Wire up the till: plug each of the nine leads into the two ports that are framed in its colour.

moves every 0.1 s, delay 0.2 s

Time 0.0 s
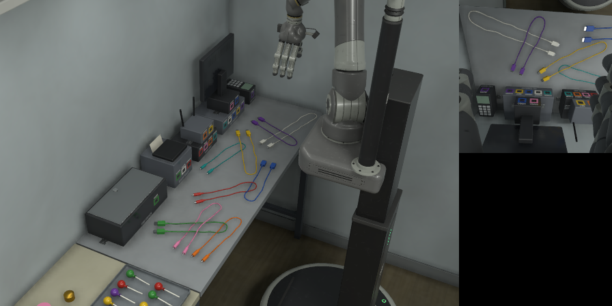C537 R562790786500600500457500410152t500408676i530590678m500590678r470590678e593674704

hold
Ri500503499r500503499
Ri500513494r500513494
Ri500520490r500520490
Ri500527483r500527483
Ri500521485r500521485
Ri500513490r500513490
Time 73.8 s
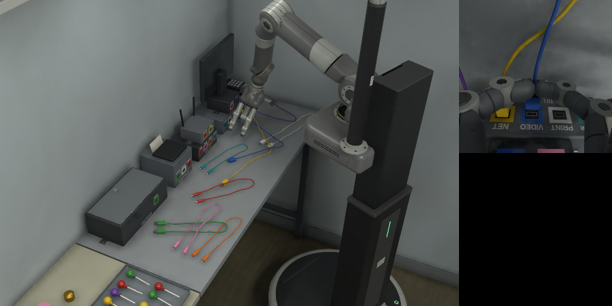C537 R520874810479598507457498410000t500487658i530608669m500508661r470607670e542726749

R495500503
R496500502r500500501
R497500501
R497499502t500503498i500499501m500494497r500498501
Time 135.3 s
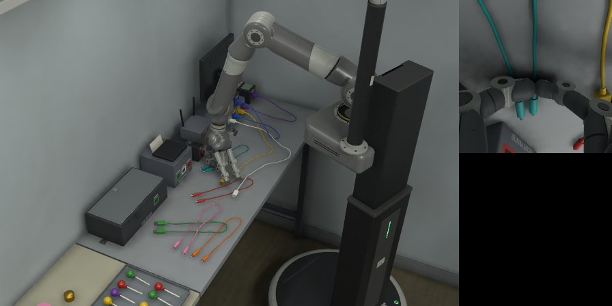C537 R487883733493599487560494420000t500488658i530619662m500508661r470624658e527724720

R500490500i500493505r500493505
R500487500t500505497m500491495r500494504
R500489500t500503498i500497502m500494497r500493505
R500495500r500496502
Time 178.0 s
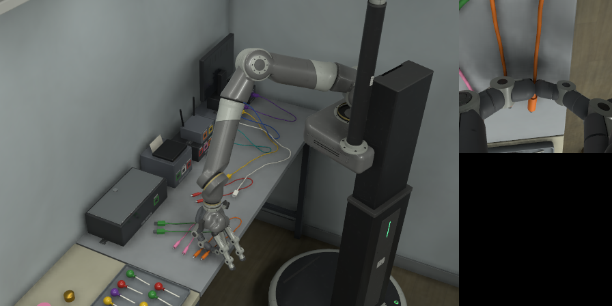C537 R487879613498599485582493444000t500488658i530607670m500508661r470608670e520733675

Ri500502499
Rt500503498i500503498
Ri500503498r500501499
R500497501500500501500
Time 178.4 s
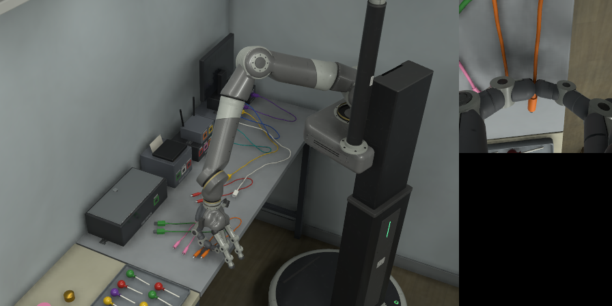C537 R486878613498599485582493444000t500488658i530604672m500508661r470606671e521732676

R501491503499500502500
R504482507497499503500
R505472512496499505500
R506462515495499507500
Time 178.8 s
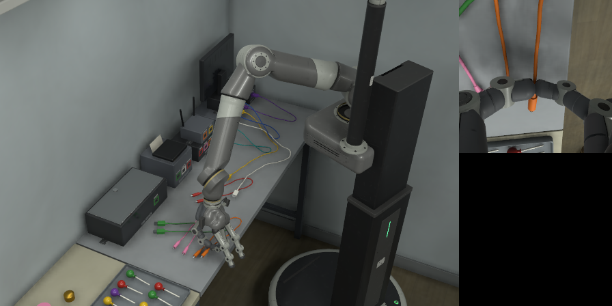C537 R487876614497599484582494444000t500488658i530607670m500508661r470606670e521730676

R508455517494498508500
R510451520493497507500m500494496
R511449522493496506500t500504498i500498501m500493496r500498501
R510452522494495505500i500495503m500492496r500496503
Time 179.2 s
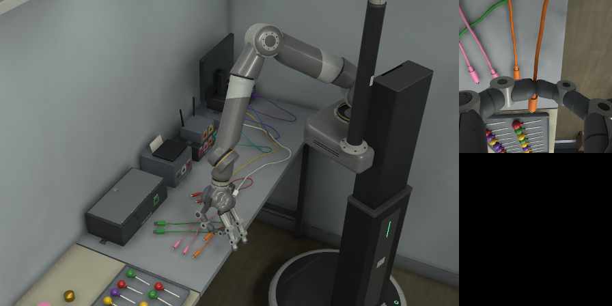C537 R489860619487596477584498446000t500488658i530607670m500508661r470607670e529712682

R509458520496495503500t500505497i500493504m500492495r500493504e524475544
R509462518496495501500i500493504m500491495r500492504e521483546
R509464517496495501500t500506497i500493503m500490494r500494503e520489550
R508465519497495501500i500495502r500495502e521493551
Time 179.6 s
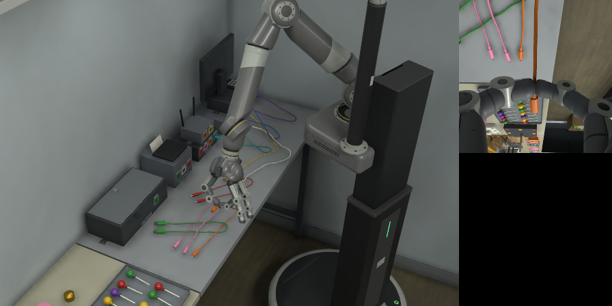C537 R493839629481593468587501451000t500488658i530603672m500508661r470603672e542696698

R507465519497494501500i500497502e523496550
R507465517496494501500i500498501
R508465517496495500500r500499501
R508465517496495500500
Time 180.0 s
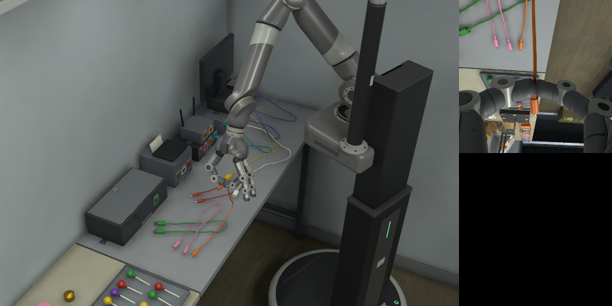C537 R497824637481591462591501458000t500488658i530596675m500508661r470596675e552691718

R508463518496495501500
R507459519496496501500
R508455520497496500500
R509449520498496500500
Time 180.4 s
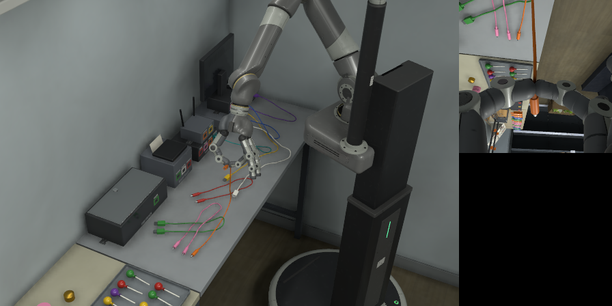C537 R501808644483588456594501465000t500488658i530594676m500508661r470595676e565690736

R509444521498497500500
R510442521498498499500
R510441522499498499500
R509441521
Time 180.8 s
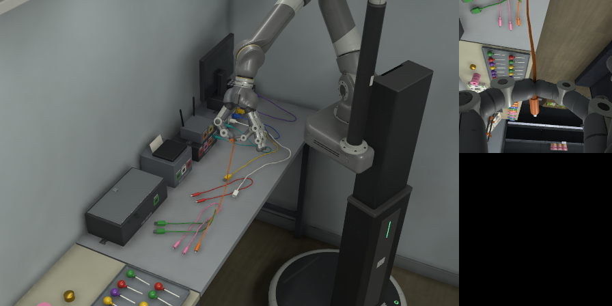C537 R506787653484587453595501469000t500488658i530594676m500508661r470595676e583690749

R509444520499499499500e528502510
R508460516e520502507
R506479511499499499500e511503505
R503503507
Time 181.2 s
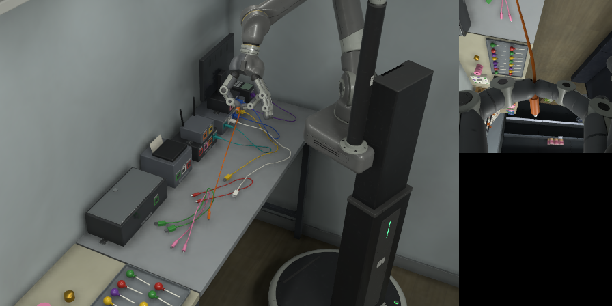C537 R510763662485587453596501471000t500488658i530594676m500508661r470595676e598691755

R503524506500501500500
R505536514501504500500
R508538525501507499500
R512534537501509499500
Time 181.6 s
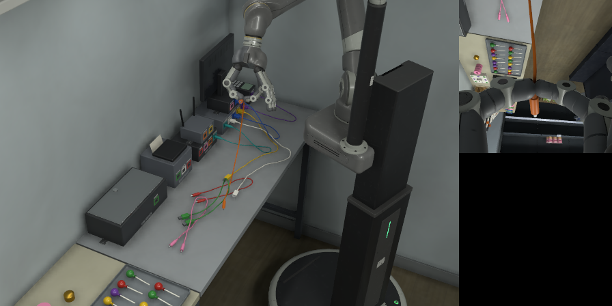C537 R512763666485587452596500471000t500488658i530594676m500508661r470595676e601692758

R513530547502512499500e539504505
R513529551503514499500e540499498
R511531549504516498500e534497494
R505535547504519498500e523492489
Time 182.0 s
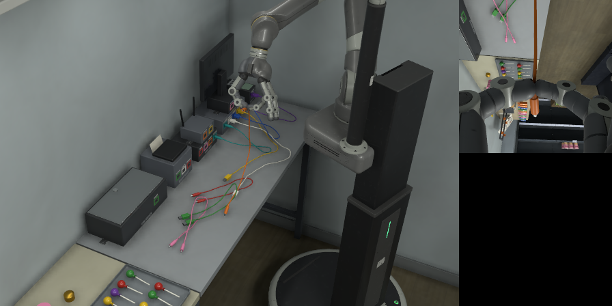C537 R517779681480588456591500458000t500488658i530594676m500508661r470595676e613695761

R501538545504522497500e511484482
R498541543504524496500
R496543542505526496500
R494543542505527496500
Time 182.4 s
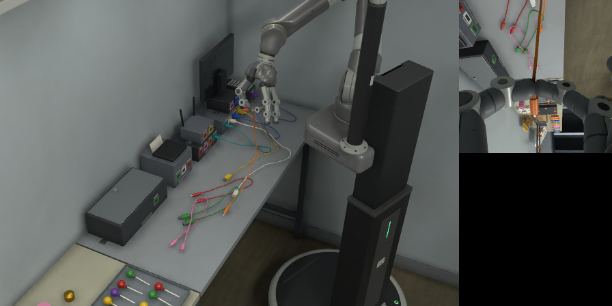C537 R520794702472590467575499434000t500488658i530594676m500508661r470595676e624692757

R494542542504526496500e465484481
R493540539503525496500e463496495
R493539536503523496500e462504503
R492539530503521496500e461509507
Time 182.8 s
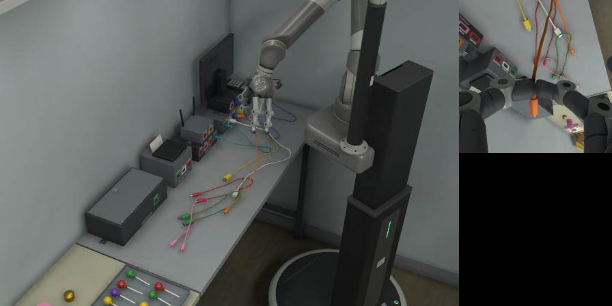C537 R518813721468593483545499411000t500488658i530594676m500508661r470595676e613685749

R490538525502520497500e458511505
R489538523502520497500e454510500
R488540523502520496500e450514500
R486543522501520496500e452522505
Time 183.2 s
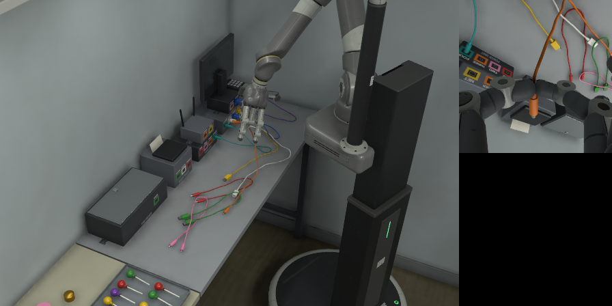C537 R515831735470595495514499401000t500488658i530594676m500508661r470595676e597689754

R485546523501521497500
R485548524501521497500
R484545522500519497500
R483542519500516498500
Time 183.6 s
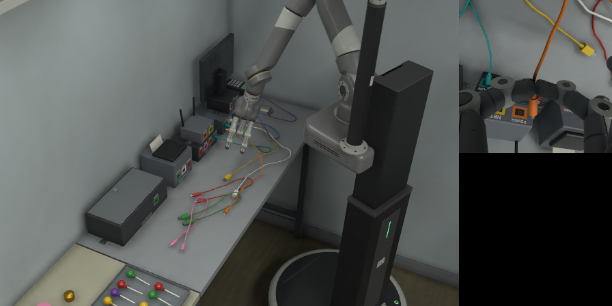C537 R510850745476597503483499401000t500488658i530594676m500508661r470595676e578700757

R484534515501510499500
R486526510501505499500
R490517507501503500500
R493510504
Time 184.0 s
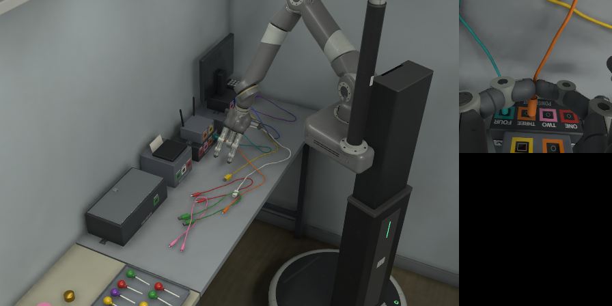C537 R504869754481598508461499408000t500488658i530594676m500508661r470595676e566716764

R497504502t500505497m500491495
R499501500500500500500t500503498i500501500m500494496r500501499
Ri500506498m500494497r500505497
Ri500508496r500508496
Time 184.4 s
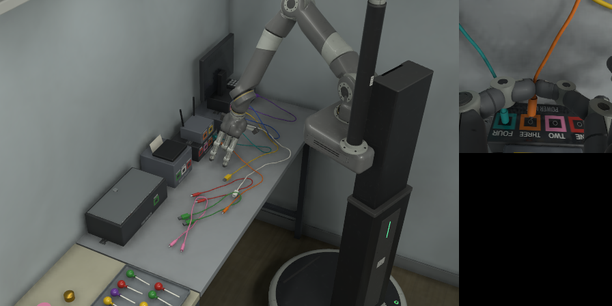C537 R501874756481598509458500409000t500488658i530594676m500508661r470595676e563722765

Ri500508496r500509496
R498499502499500498500i500506496r500507497
R496499503498500496500i500504497r500504498
R493499504497499493500i500503498
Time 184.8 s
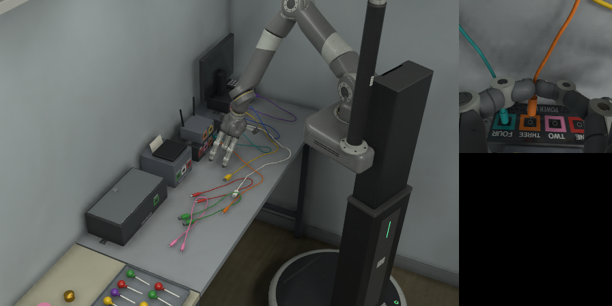C537 R501874756481598509458500409000t500488658i530602673m500508661r470602673e562722765

R491499504496499491500r500501499
R490499504495500490500i500501500m500494496
R491499504495500489500i500498501r500499500
R493499503496499491500
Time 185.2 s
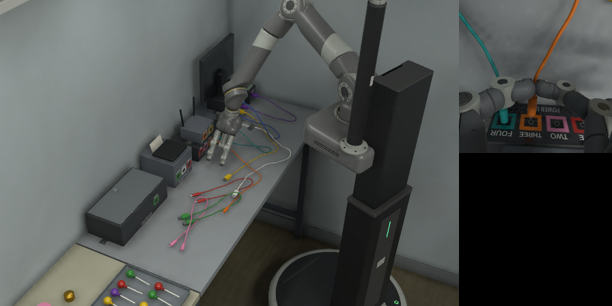C537 R498874758491599504459500409000t500488658i530607670m500508661r470606671e562725766

R494499502497499494500t500504498i500497502m500493496r500497501
R497499501499500497500i500496502r500496502
Rt500503499i500499501m500494497r500499501
R500500500i500502499r500502499
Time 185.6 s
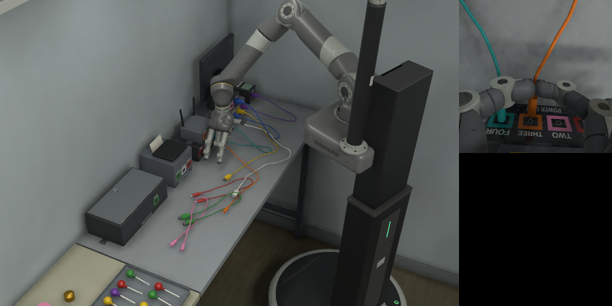C537 R495873759504600498459500409000t500488658i530605671m500508661r470604671e560732768

Rt500503498r500503498
Ri500503498r500503498
hold
R499501501
R498501502r500501500
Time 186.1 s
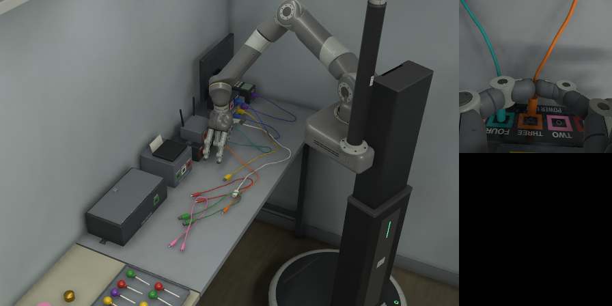C537 R495873759505600498459500409000t500488659i530606671m500508662r470606670e559732768

R497501502
R496500502
R496500502
R496500501
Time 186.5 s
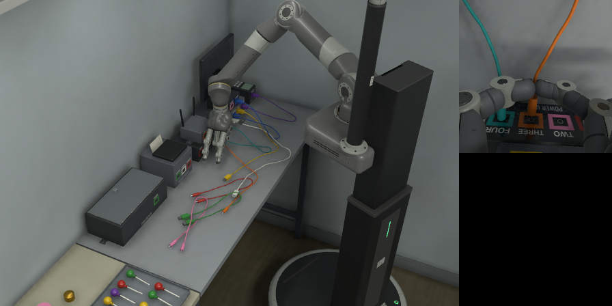C537 R494874760505600498459500409000t500488659i530607670m500508662r470607670e559733768

R497500501m500494496
R497499502t500504498i500497502m500493496r500497501
R498499502500500500500t500505497i500494503m500492495r500494503
R497499501i500493504m500491495r500493504
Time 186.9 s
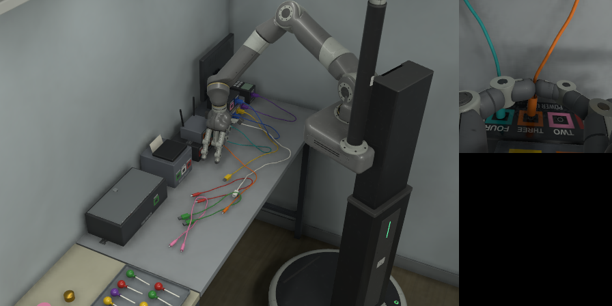C537 R493874760505600498459500409000t500488659i530607670m500508662r470607670e558733768

Ri500493504m500491494r500493504
Rt500506497i500494503m500490494r500494503
R498500501
Rt500505497i500497501m500491494r500497501
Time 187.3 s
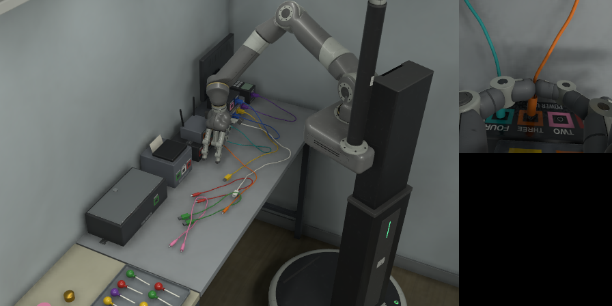C537 R493874760505600498459500409000t500488659i530599674m500508661r470599675e558734767

R498500502501500502500m500492495
R498500502502500504500t500504497
R497499503503500506500t500504498i500502500m500493496r500502499
R495499503503499508500i500504499r500504498
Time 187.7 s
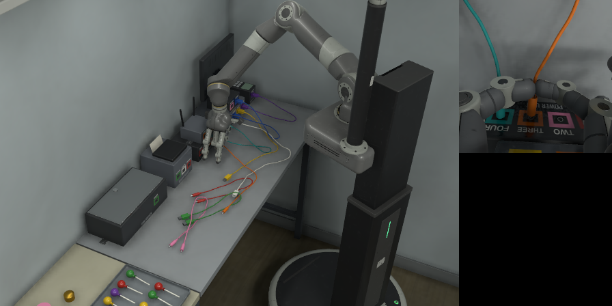C537 R493874760503600499459500409000t500488659i530595676m500508662r470595676e558733767

R493499504503499508500t500503498i500505498m500494496r500505498
R491499504503500506500i500505497r500506497
R488498505502499504500i500505497r500505498
R486497505501499503500i500504497r500505498
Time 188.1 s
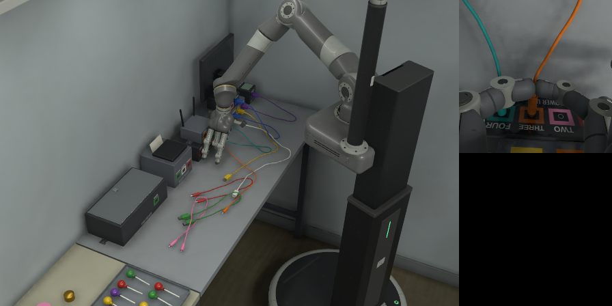C537 R493874760494600503459500409000t500488659i530599674m500508662r470599674e559730767

R485496507i500503498r500504498
R487497506i500503498
Rm500494497r500502499
R487497506i500502499r500502499
